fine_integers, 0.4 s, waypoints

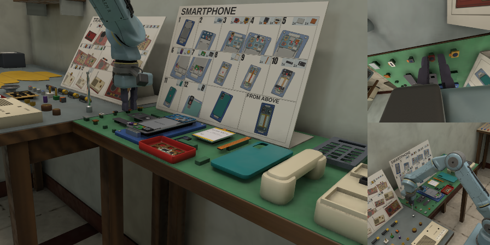R 600 85 21, 0 -1 -100, 100 2 0, 17. Camera 104 -597 222, 70 66 -28, 69 -72 4
59993,8527,2143,21940,22394,-38,1715

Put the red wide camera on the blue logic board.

60013,8471,2115,21942,22392,-38,1315
